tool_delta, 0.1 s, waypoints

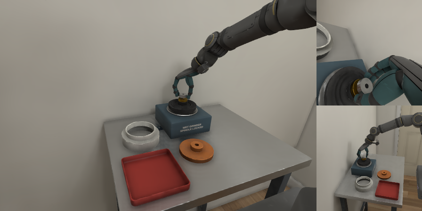R 99 240 643, 1 100 -1, -80 2 60, 35, tips 13 15 105, 18 63 106, 3 63 105. Base. Camera 374, 1 41 91, 100 -2 0

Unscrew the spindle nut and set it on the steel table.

R499499500499501587501t500500500i501500500m500500500 B500500500
